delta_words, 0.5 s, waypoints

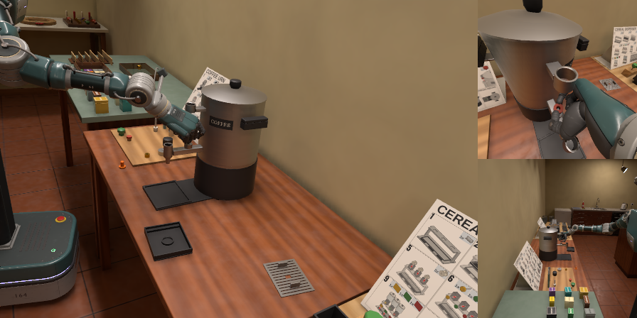R -100 458 1024, 11 86 49, 98 0 -21, 8, tips 18 31 106, 19 62 108, 7 45 63, -10 43 56, -22 42 51. Base. Camera 656, 5 45 89, 99 -12 0

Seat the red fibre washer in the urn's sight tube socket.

R down 10 ccw 1 close 8t500504498i500493497m500500500r500500500l501499501 B500500500
